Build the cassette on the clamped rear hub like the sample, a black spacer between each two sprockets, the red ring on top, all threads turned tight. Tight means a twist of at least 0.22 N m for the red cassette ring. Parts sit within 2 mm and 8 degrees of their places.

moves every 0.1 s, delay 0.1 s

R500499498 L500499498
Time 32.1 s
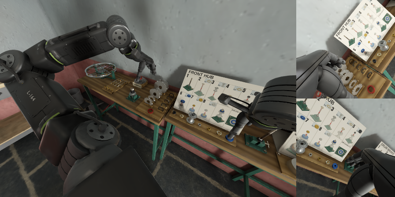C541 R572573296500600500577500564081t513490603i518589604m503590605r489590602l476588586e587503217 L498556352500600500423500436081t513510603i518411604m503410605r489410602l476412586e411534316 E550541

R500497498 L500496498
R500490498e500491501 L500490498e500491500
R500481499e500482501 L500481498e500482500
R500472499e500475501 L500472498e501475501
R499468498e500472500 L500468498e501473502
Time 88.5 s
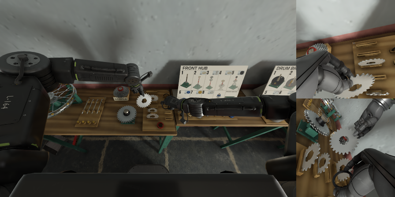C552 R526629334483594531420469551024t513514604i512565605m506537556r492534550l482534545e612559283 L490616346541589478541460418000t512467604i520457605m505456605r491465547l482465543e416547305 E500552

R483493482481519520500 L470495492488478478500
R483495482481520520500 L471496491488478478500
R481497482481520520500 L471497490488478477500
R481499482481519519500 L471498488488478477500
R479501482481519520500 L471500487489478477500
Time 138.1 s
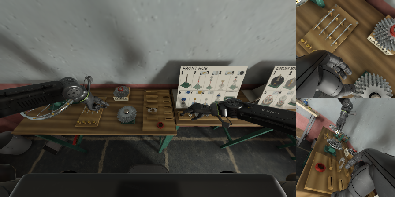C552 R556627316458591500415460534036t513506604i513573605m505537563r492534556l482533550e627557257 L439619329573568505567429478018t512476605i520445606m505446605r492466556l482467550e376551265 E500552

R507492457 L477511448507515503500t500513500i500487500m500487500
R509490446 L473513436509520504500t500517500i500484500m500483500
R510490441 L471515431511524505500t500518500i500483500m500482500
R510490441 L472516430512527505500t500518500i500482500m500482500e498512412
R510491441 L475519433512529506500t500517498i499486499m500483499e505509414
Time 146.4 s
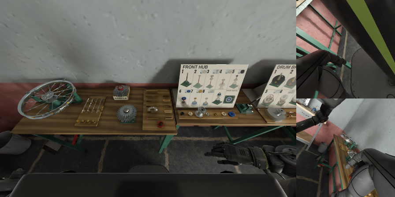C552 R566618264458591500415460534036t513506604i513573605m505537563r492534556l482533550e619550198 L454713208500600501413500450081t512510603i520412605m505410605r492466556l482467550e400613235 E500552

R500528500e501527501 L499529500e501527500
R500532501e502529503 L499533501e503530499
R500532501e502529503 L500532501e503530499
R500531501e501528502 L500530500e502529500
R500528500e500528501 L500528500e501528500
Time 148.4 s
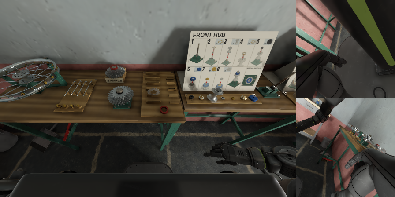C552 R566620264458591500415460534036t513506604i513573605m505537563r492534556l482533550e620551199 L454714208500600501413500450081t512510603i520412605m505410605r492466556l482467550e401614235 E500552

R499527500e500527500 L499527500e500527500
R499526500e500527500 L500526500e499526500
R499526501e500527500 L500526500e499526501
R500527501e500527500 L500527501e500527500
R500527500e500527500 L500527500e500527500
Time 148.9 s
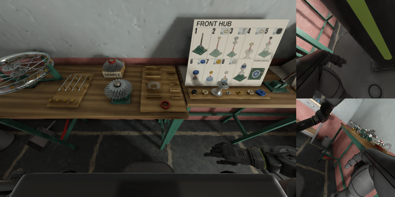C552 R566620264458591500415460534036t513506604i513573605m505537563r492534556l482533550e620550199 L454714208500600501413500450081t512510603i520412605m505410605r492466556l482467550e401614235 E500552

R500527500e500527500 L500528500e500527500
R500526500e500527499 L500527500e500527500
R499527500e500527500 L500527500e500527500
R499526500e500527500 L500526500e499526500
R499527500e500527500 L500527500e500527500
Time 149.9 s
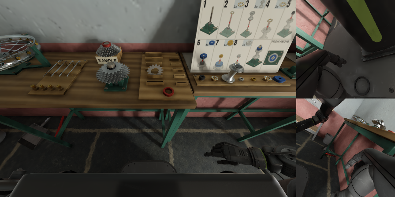C552 R566619264458591500415460534036t513506604i513573605m505537563r492534556l482533550e619550198 L454713208500600501413500450081t512510603i520412605m505410605r492466556l482467550e400613235 E500552

Le500505500
hold
hold
R499501501
hold
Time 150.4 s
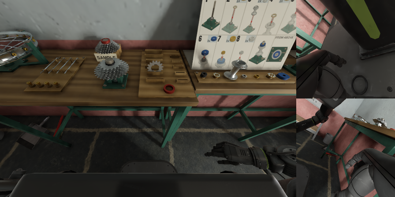C552 R567618264458591500415460534036t513506604i513573605m505537563r492534556l482533550e619550198 L454712208500600501413500450081t512510603i520412605m505410605r492466556l482467550e400613235 E500552

hold
hold
R500500500
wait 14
Lt501499501i498498500m498497500
Lt500501499i499498499m498496499
Lt500505498
Lt499507498i500497499m500496499
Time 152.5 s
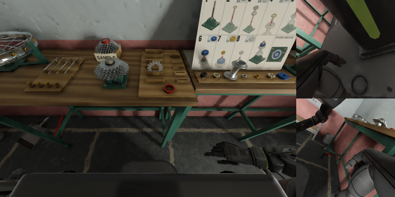C552 R566618264458591500415460534036t513506604i513573605m505537563r492534556l482533550e619550198 L454713208500600501413500450081t513510603i519411604m504408605r492466556l482467550e400613235 E500552

Li500497499m500496499
Lt500505498i500497499
Lt499506497m500496499
Lm500496499
Lt500504498i500499499
Lt500502499m500496499
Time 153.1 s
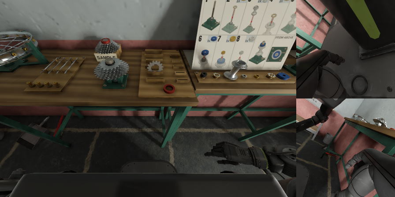C552 R566618264458591500415460534036t513506604i513573605m505537563r492534556l482533550e619550198 L454713208500600501413500450081t511521599i519407603m503401603r492466556l482467550e400613235 E500552

hold
Li500498500m500496499
Lm500496499
Lm500496499
L499503500i501495498m500494497
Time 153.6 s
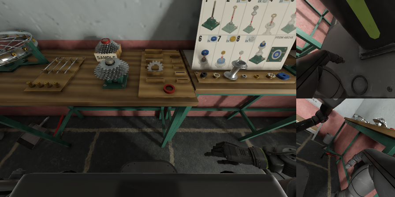C552 R566618264458591500415460534036t513506604i513573605m505537563r492534556l482533550e619550198 L454713208500600501413500450081t511522598i519408603m503396602r492466556l482467550e400613235 E500552

L499508500i501493497m500494497
L500513500m500495497
L500515500499500500500m500496498
L500512500i500497498
Li500497498
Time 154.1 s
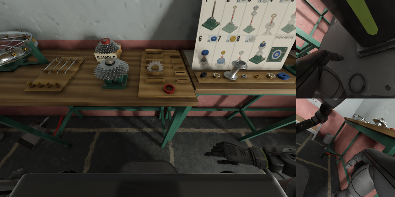C552 R566618264458591500415460534036t513506604i513573605m505537563r492534556l482533550e619550198 L454716208500600500413500450081t511522598i520401600m503388598r492466556l482467550e402615234 E500552

L500503500i500497498m500498500
hold
Lm500499500
hold
Lt500502499i500497498m500493494
Li501497498
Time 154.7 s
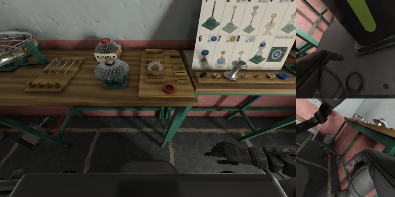C552 R566618264458591500415460534036t513506604i513573605m505537563r492534556l482533550e619550198 L454718208500600500413500450081t511522598i520400599m503385598r492466556l482467550e403616234 E500552

Lm500493494
Lt500503498m500494495
hold
Lm500497497
Lm500497497
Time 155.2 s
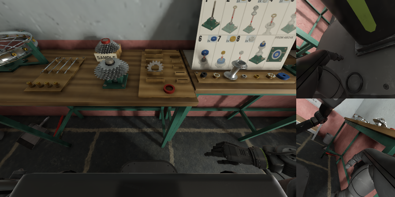C552 R566618264458591500415460534036t513506604i513573605m505537563r492534556l482533550e619550198 L454718208500600500413500450081t511525596i520400599m503374588r492466556l482467550e403616234 E500552

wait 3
L500502500i501494496
L500504500
L500505500i501494496
L500505500i500494495
L500504500
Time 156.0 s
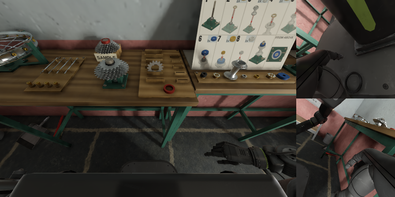C552 R566618264458591500415460534036t513506604i513573605m505537563r492534556l482533550e619550198 L454719208500600500414500450081t511525596i521396597m503372586r492466556l482467550e404616234 E500552

L500503500i500494495
L500502500
Li501494495
Li501494495
hold
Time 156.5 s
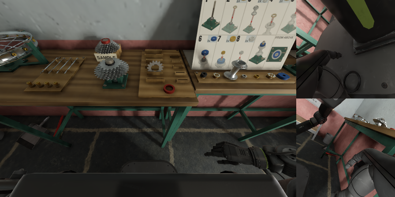C552 R566618264458591500415460534036t513506604i513573605m505537563r492534556l482533550e619550198 L454720208500600500414500450081t511525596i521392594m503372586r492466556l482467550e405617234 E500552

Li501495495
Li501495495
L500501500i500498498
L500503500
L499504500
L499504500
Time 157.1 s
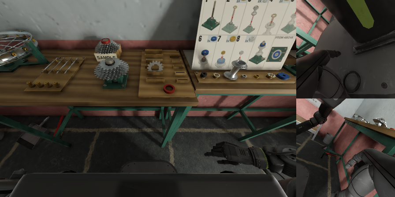C552 R566618264458591500415460534036t513506604i513573605m505537563r492534556l482533550e619550198 L454720208500600500414500450081t511525596i522389591m503372586r492466556l482467550e406617234 E500552

L499503500
L500502500i500498498
hold
hold
Li500498498
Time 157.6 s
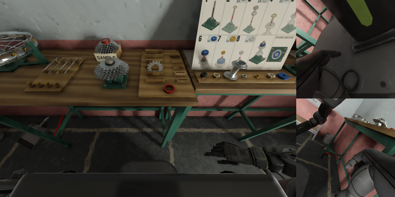C552 R566618264458591500415460534036t513506604i513573605m505537563r492534556l482533550e619550198 L454722208500600500413500450081t511525596i521390592m503372586r492466556l482467550e407618233 E500552

Li500498498
Lt500499501i499501501m500503504
Lt501493504i498503503
Lt501490505m500503504
Lt501492504i500504503m499504504
Lt501490504i502504503
Lt501490504i502504503m498504504
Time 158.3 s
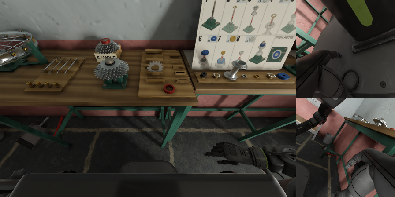C552 R566618264458591500415460534036t513506604i513573605m505537563r492534556l482533550e619550198 L454722208500600500413500450081t512515601i520394595m503376592r492466556l482467550e407618233 E500552

Lt501490503i501504502m498504503
Lt501490503i500504503m499504504
Lt501490503i500504502m500504503
Lt501490503i500504502m500504503
Lt501490502i500504502m500504503
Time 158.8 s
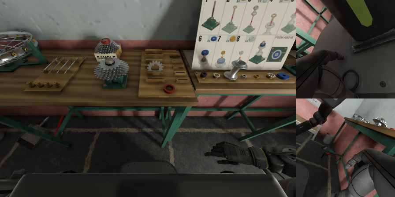C552 R566618264458591500415460534036t513506604i513573605m505537563r492534556l482533550e619550198 L453721208499600499414499450081t513507604i521401599m501382597r492466556l482467550e406618233 E500552

L500501501t501490502i500504502m500504503
Li500504502m500504503
Lt501495502i500504502m500504503
Li500504502m500504503
Lt499500500i499515504m504526505
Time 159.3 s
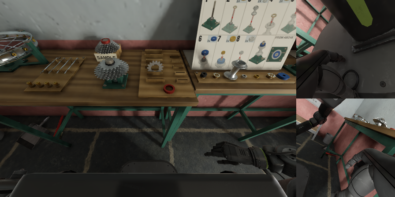C552 R566618264458591500415460534036t513506604i513573605m505537563r492534556l482533550e619550198 L453721208499600499414499450081t514504605i521407602m501388601r492466556l482467550e406618233 E500552

Lt499494500i499519503m504533504
Lt499490500i499517502m503529501
Lt500490499i500506500
Lt500498500i500504500
Lt500496500i500504500m500512501
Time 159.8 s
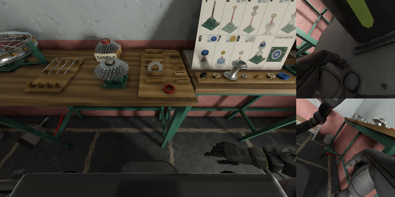C552 R566618264458591500415460534036t513506604i513573605m505537563r492534556l482533550e619550198 L454721208500600500413500450066t513498604i520423605m505416605r492466556l482467550e406618233 E500552

Lt500495500i500502500m500504500
Lt500489500i500504500m500505500r500500498l500500498
Lt500496500i500502500m500505500r499500500l501500500
L499503500500500500500m500506501
Lm500506501r500500501l500500501
hold
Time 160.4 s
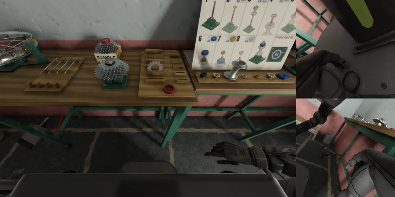C552 R566618264458591500415460534036t513506604i513573605m505537563r492534556l482533550e619550198 L454721208500600500413500450061t512497604i520426605m505420605r491466555l483467550e406618233 E500552

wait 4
Lt500495500i500502500m500502500
Lt501489500i499505500m500505500r500500498l500500498
Lt500497500i500501500r499500500l501500500
Lm500506500r500500501
Lt501498500m500501500r500500501l500500501
Lt501492500i500503500m500503500r500500499l500500499
Lt501499500i500499500m500504500r500500499l499500500
Li500499500m501505501l501500500
Li500500501m501505501r500500501l500500501
Lt501499501i500500501m501505501
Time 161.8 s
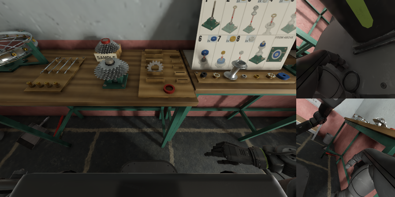C552 R566618264458591500415460534036t513506604i513573605m505537563r492534556l482533550e619550198 L454721208500600500413500450056t512495604i520427605m505425605r492466555l482467550e406618233 E500552

Li500499500
Lt500498501i500499500
Li500499499m500504500
hold
hold
hold
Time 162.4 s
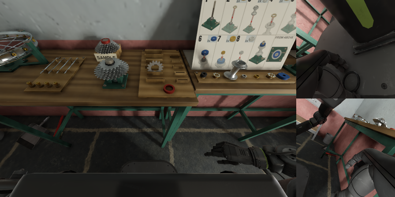C552 R566618264458591500415460534036t513506604i513573605m505537563r492534556l482533550e619550198 L454721208500600500413500450055t512495605i520427605m506427605r492466556l482467550e406618233 E500552

hold
Lt501497499
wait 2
Lm499504501
hold
Lt500495500i500504500m499505500
L498502501t500493500i500506500m500506500
L498501501m500505500
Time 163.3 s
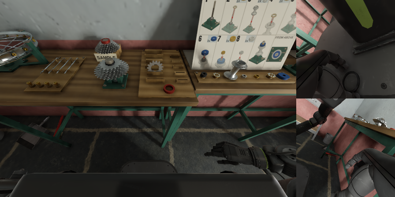C552 R566618264458591500415460534036t513506604i513573605m505537563r492534556l482533550e619550198 L454721208501600500413501450053t513493604i520429605m505427605r492466556l482467550e406618233 E500552

Li500505500m500505500
Lt500495500i500505500m500505500
Lt500495500i500505500
Li500505500m500505500
Li500504500m500505500
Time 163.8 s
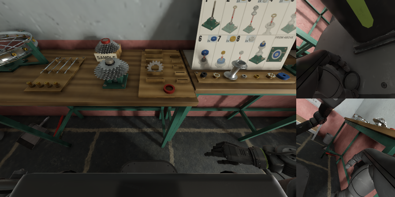C552 R566618264458591500415460534036t513506604i513573605m505537563r492534556l482533550e619550198 L454721208500600500413500450039t513487604i520437605m505434605r492466556l482467550e406617233 E500552

Lt500496500i500499500m500505500
Lt500501500i500499500m500504500
Lm500504500
Lt500497500i500502500m500501500r500500499l501500499
L499501500t500491499i500504499m500502499r500500498l501500498
Lr500500497
Lt500499500i499500500m500501500r500500501l500500501
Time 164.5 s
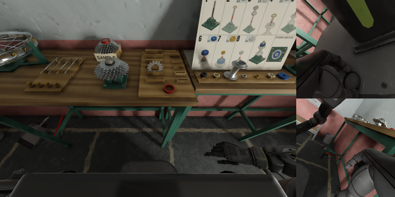C552 R566618264458591500415460534036t513506604i513573605m505537563r492534556l482533550e619550198 L454721208500600500413500450034t513486604i520439605m505439605r492466555l482467549e406617233 E500552

Lt500496500i499502500m500503500r500500501l500500501
Lt500494499r500499498l500500498
Lt501492499i500504500r500500497l501500498
Lm500504499l501500498
Lr500500498l501500498
Lt500495500i500504500m500504499r500500498
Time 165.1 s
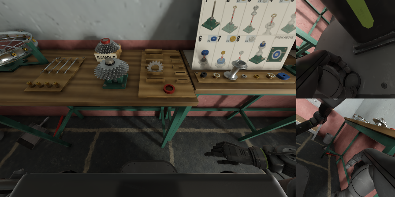C552 R566618264458591500415460534036t513506604i513573605m505537563r492534556l482533550e619550198 L454721208500600500413500450029t513481604i520440605m505440605r492466552l483467547e406617233 E500552

hold
L499501500t500496500i500503499r500499498l500499499
L499500500
L499499500l500499499
L500498500l500499499
L500497500
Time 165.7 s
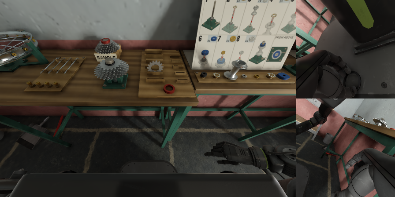C552 R566618264458591500415460534036t513506604i513573605m505537563r492534556l482533550e619550198 L454720208500600500413500450027t512481604i520442604m505440605r492465550l482466545e405617233 E500552

L500496500
L500495501t500499500i500499501m500502500
L500494501r500500501l500500501
L500493500
L499494500l500501501
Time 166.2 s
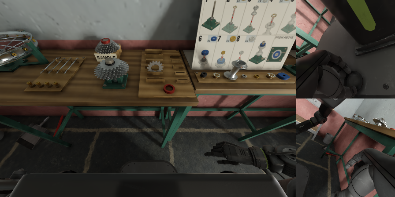C552 R566618264458591500415460534036t513506604i513573605m505537563r492534556l482533550e619550198 L454718208500600500413500450027t513481604i520441605m505442605r492465550l482466545e404616234 E500552

Lt500496499i500503499m500503499
hold
Lt500499500i500502500m500501500r500501505l500501504
Lt500498501i500503501m500503501
Lm500503501
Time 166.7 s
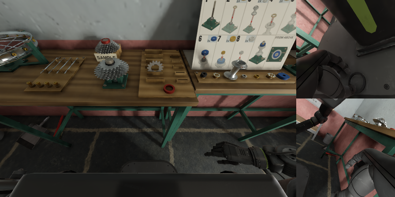C552 R566618264458591500415460534036t513506604i513573605m505537563r492534556l482533550e619550198 L453717208500600500413500450021t513478604i520444605m505444605r492466553l482467548e403615234 E500552

Lt500497500i500505500m500504500
Lt500495500i500506500m500505500
Li500506500m500505500
Lt500496500i500506500m500505500
Lt500496500i500506500m500505500
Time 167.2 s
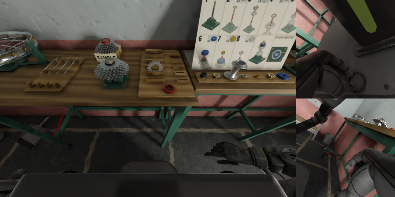C552 R566618264458591500415460534036t513506604i513573605m505537563r492534556l482533550e619550198 L453717208500600500413500450009t513473604i520451606m505451605r492466555l482467550e403615234 E500552

Lt500496500i500506500m500505500
Lt500496500m500505500
Lt500496500m500504500
Lt499500501i500497501m500503499
Lt499513502i501483503m499508490
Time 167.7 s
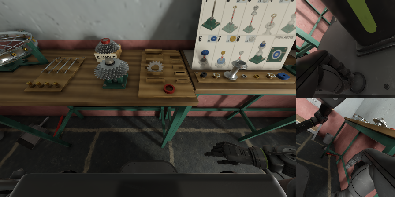C552 R566618264458591500415460534036t513506604i513573605m505537563r492534556l482533550e619550198 L453717208500600500413500450000t513468605i520458606m505458605r492466555l482467550e403615234 E500552

Lt500527502i498467502m499511474
Lt501534499i496462498m499507466
Lt501528497i494470496m501498469
Lt500520496i496481495
Li496490497
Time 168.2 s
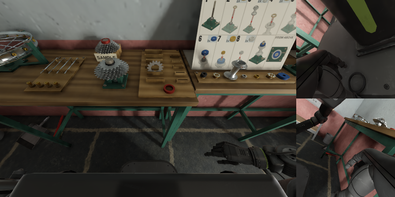C552 R566618264458591500415460534036t513506604i513573605m505537563r492534556l482533550e619550198 L453717208500600500413500450047t513502605i516419607m505466567r492466555l482467550e403615234 E500552

hold
Lm500499499
Lt500501500
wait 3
Lt500498501i500501500
L497500502500495500500t500491500i499506501
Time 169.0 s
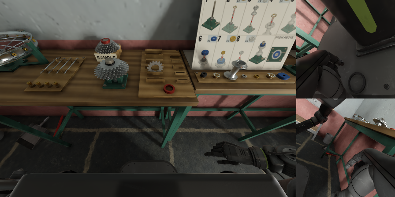C552 R566618264458591500415460534036t513506604i513573605m505537563r492534556l482533550e619550198 L453717208500600500413500450061t513511603i513411604m505463562r492466555l482467550e403615234 E500552

L494500503500491500500t500487496i499510497
L493500504500487500500t500488494i500514490
L493500504500486500500i501513487
L493500503500485500500i500504493
L493500503500485500500i500502495
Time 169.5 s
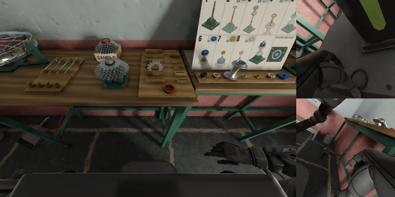C552 R566618264458591500415460534036t513506604i513573605m505537563r492534556l482533550e619550198 L451717209500600500422500438030t517489604i513430594m505463562r492466555l482467550e403615232 E500552

L494500503500485500500t499505490i500501498
L493500503500485500500t499501489
L493501504500485500500t500498493
L492500504500486500500t500497495
L494500503500490500500t500497500i500504499
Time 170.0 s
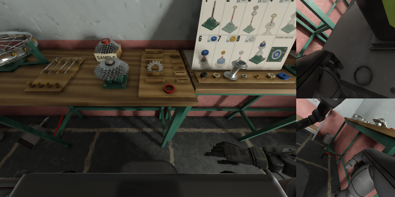C552 R566618264458591500415460534036t513506604i513573605m505537563r492534556l482533550e619550198 L448717211500600500437500422033t513493594i513431591m505463562r492466555l482467550e403615229 E500552

Lt500499499i499500500
Lt500499498i500499500
hold
hold
Lt507501500i502503502
hold
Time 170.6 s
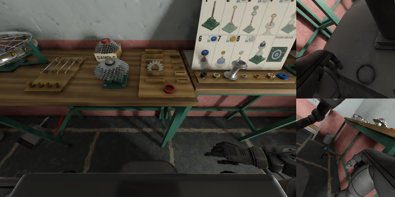C552 R566618264458591500415460534036t513506604i513573605m505537563r492534556l482533550e619550198 L447717211500600500442500418031t513490591i513431591m505463562r492466555l482467550e403615227 E500552

Li503506499
Lt507500500i503506499
Lt506500499i502506498
Lt507500499i502506498
Lt507501499i502506498
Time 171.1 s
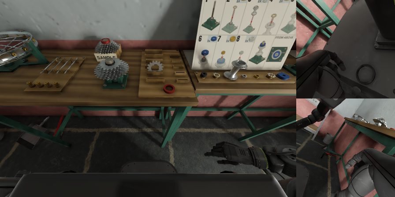C552 R566618264458591500415460534036t513506604i513573605m505537563r492534556l482533550e619550198 L447717211500600500442500418028t524491591i517438591m505463562r492466555l482467550e403615227 E500552

Lt506501499i501506498
Lt506500499i501505498
Lt507500498i501505497
Lt506500498i500505497
Lt507500498i500505497
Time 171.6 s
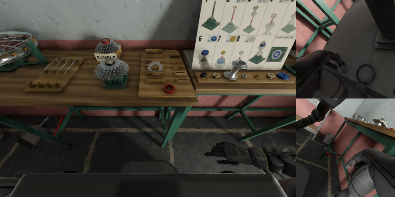C552 R566618264458591500415460534036t513506604i513573605m505537563r492534556l482533550e619550198 L447717211500600500442500418024t534492589i519447588m505463562r492466555l482467550e403615227 E500552

Lt506500498i499505497
Lt506500498i500505497
L500501500499500501500t506500498i500504497
L500502500498500502500t506500498i500504497
L501502501497500502500t506499497i499504496
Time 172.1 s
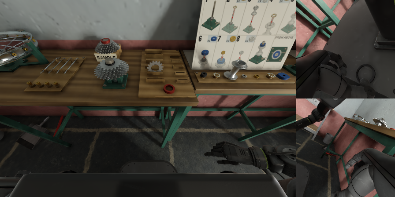C552 R566618264458591500415460534036t513506604i513573605m505537563r492534556l482533550e619550198 L447717211500600500442500418020t543492586i519455583m505463562r492466555l482467550e403615227 E500552

L500502501t506499497i499504496
Lt506499497i499504496e502502504
Lt506499497i500503496
L500501500t506499497i500503496
L500502500t506499497i500503496
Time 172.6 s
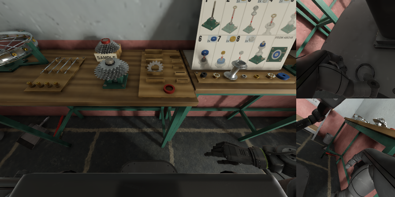C552 R566618264458591500415460534036t513506604i513573605m505537563r492534556l482533550e619550198 L447718211498600497442497418016t553490582i518460577m505463562r492466555l482467550e403615229 E500552

Lt506499496i500503496
L500502500t506498496i499503496
Lt506498495i500502496
Lt505498496i499502496
L500501500t505498495i500502495
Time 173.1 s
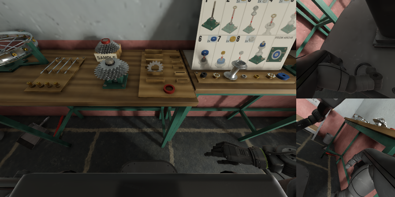C552 R566618264458591500415460534036t513506604i513573605m505537563r492534556l482533550e619550198 L447719211498600497442497418011t562488576i517465571m505463562r492466555l482467550e404615229 E500552

Lt505498495
Li500502496
Li500501495
Li500501496
Li500501496
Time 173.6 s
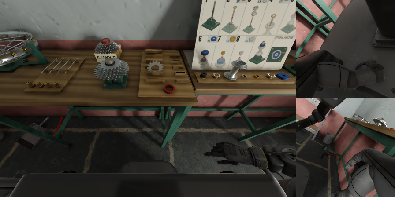C552 R566618264458591500415460534036t513506604i513573605m505537563r492534556l482533550e619550198 L447719211498600497442497418008t569485570i517467564m505463562r492466555l482467550e404616228 E500552

L500501501i500501496
L499505501i500501496
L499509501
L499512500
L500512500
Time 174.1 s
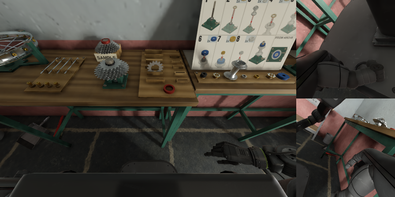C552 R566618264458591500415460534036t513506604i513573605m505537563r492534556l482533550e619550198 L447720211498600497442497418007t569485570i517469558m505463562r492466555l482467550e405616228 E500552

L500510500
L500507500
L500504500
hold
hold
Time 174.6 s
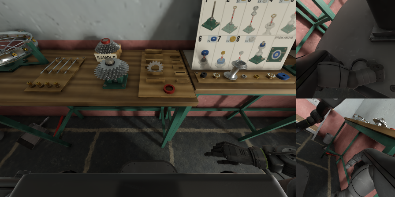C552 R566618264458591500415460534036t513506604i513573605m505537563r492534556l482533550e619550198 L447724211498600497442497418007t569485570i517469558m505463562r492466555l482467550e408618227 E500552

hold
Lt480501515i501489524
Lt457502521i498469532
Lt451505518i498466528
Lt464503507
Lt481502501i496486503
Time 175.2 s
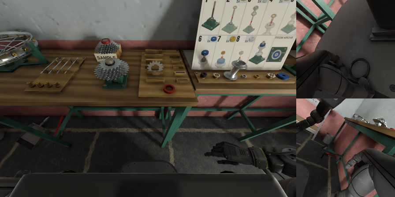C552 R566618264458591500415460534036t513506604i513573605m505537563r492534556l482533550e619550198 L447725211498600497442497418022t532489590i517445588m505463562r492466555l482467550e408618227 E500552

Lt491500500
Lt496500499i498495501
Lt498500499i498496501
hold
hold
